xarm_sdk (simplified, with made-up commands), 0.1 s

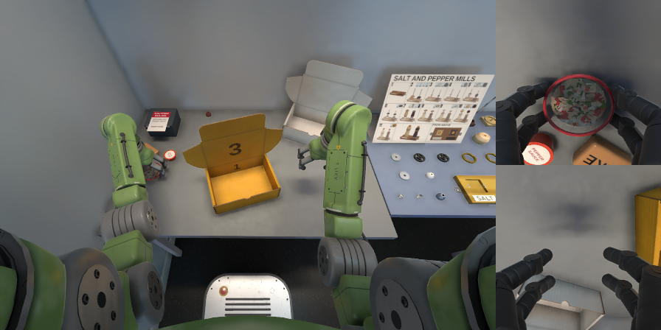R 497 -226 139, 21 0 -98, -2 100 0, 59, tips 19 -38 147, 18 37 147, -18 38 147, -18 -38 146. L 532 381 19, 0 0 -100, -2 100 0, 66, tips 18 42 146, 18 -40 147, -18 -41 147, -18 42 147. Base. Head 0 57. Camera 103 1 730, 54 0 -84, 0 -100 0
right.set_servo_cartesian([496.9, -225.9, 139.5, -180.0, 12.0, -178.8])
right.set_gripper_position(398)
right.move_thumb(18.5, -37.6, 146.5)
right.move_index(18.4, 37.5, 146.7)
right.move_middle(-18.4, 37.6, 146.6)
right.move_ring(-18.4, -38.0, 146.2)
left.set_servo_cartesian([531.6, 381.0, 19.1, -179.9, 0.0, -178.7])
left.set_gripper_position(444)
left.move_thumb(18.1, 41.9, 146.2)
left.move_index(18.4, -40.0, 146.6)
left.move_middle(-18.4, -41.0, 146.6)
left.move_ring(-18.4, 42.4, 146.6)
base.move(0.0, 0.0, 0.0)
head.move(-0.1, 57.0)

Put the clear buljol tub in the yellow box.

right.set_gripper_position(401)
right.move_thumb(18.5, -37.8, 146.5)
right.move_index(18.4, 36.9, 146.4)
right.move_middle(-18.4, 38.0, 146.4)
left.set_gripper_position(324)
left.move_thumb(18.1, 31.9, 145.2)
left.move_index(18.4, -24.9, 144.6)
left.move_middle(-18.4, -26.0, 144.6)
left.move_ring(-18.4, 26.4, 144.6)
base.move(0.1, 0.0, 0.0)
